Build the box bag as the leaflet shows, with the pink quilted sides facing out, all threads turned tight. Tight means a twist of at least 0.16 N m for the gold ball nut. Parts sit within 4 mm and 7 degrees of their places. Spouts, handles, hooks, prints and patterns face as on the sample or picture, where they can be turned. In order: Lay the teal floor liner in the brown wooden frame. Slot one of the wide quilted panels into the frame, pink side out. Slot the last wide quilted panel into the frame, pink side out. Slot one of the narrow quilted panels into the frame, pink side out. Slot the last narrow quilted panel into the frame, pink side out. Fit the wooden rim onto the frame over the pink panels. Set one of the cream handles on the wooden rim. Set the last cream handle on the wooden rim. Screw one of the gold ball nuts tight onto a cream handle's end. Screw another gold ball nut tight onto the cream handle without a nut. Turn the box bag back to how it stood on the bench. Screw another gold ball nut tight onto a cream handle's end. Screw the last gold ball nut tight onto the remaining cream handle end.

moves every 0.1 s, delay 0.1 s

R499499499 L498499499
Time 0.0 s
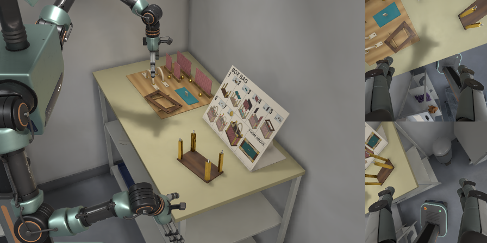C539 R501768459541583538506539408126t500425646i512574647m488574647e400739430 L472730636500600500501500400126t500575645i512426647m488426647e402636652

R499501499 L498501499
R499508499e501509501 L499507500e502507499
R499516500e501518501 L499516500e501516499
R499522500e500522501 L498522499e502521499
R500524500e500521502 L499524499e503520499
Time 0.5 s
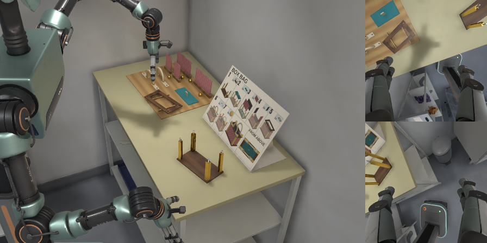C539 R500773459541583538506539408126t500425646i512574647m488574647e400743430 L472735636500600500501500400126t500575645i512426647m488426647e402640652

R499524499e500521501 L499523500e503520499
R499521499e500521500 L498521500e502520499
R498520499e500521500 L498519499e501519499
R498519499e501521500 L498519499e501519499
R499517499e502520500 L499516499e500519499
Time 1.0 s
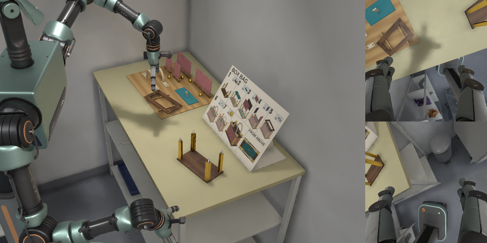C539 R500785459541583538506539408126t500425646i512574647m488574647e399754430 L472748636500600500501500400126t500575645i512426647m488426647e403651652

R500511499e503518499 L499511499e498517500
hold
R499499500 L498499500
hold
hold
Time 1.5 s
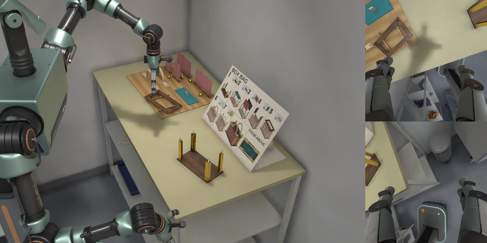C539 R501789459541583538506539408126t500425646i512574647m488574647e400761430 L472751636500600500501500400126t500575645i512426647m488426647e402658652

hold
L499499499
L499499497499499500500
L499500494498498499500
L499501491496496499500
L500502488493494498500
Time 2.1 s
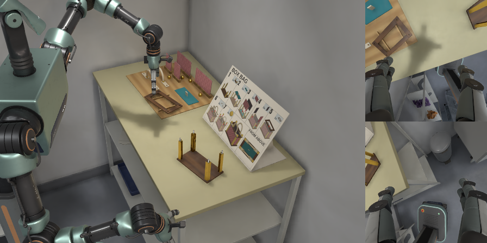C539 R501789459541583538506539408126t500425646i512574647m488574647e400761430 L472752634501600498504498400126t500575645i512426647m488426647e402658652

L501502484491492498500
L502501480489490498500
L503501476487488498500
L504500473485486498500
L506498471483485498500
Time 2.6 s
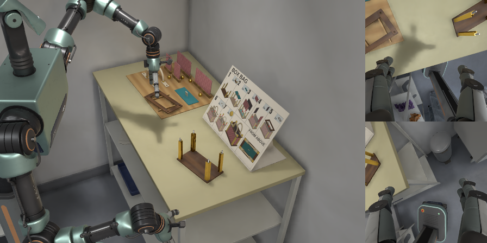C539 R501789459541583538506539408126t500425646i512574647m488574647e400761430 L474753624506598479521478405126t500575645i512426647m488426647e401662654

L508496469481482499500
L509494469479480500500
L511491469477477500500
L513488470476476501500
L516485473475474503500
